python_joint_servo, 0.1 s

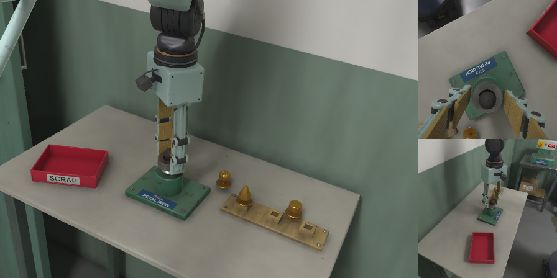R joints -11 45 96 0 38 46, 836 164 116, 0 0 -100, 58 82 0, 65. Torso joints 162. Camera 74 -277 713, 77 35 -53, 46 -88 8
arm.servo_j([-0.200, 0.792, 1.679, 0.003, 0.668, 0.811])
arm.gripper.move(0.065)
torso.move(0.162)

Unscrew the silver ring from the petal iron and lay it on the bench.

arm.servo_j([-0.200, 0.792, 1.679, 0.001, 0.668, 1.170])
